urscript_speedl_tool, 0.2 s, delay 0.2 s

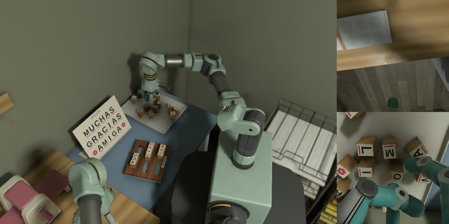R -83 1076 1081, 0 100 -1, -85 0 -53, 35, tips 0 27 106, 22 12 147, -21 12 147. L -203 913 412, 0 100 0, 23 0 97, 142, tips 0 82 147, 71 -41 147, -71 -41 147. Base. Camera 1161, 0 73 68, 100 0 0

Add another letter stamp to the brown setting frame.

speedl(in_tool([-0.165, -0.065, 0.028, -0.02, 0.00, 0.45]), a=5) # right
rq_move(192) # right
set_thumb([0.000, 0.000, 0.000]) # right
set_index([0.000, 0.000, 0.000]) # right
set_middle([0.000, 0.000, 0.000]) # right
speedl(in_tool([0.000, 0.000, 0.000, 0.00, 0.00, 0.00]), a=5) # left
rq_move(0) # left
set_thumb([0.000, 0.000, 0.000]) # left
set_index([0.000, 0.000, 0.000]) # left
set_middle([0.000, 0.000, 0.000]) # left
set_base([0.000, 0.000, 0.00])
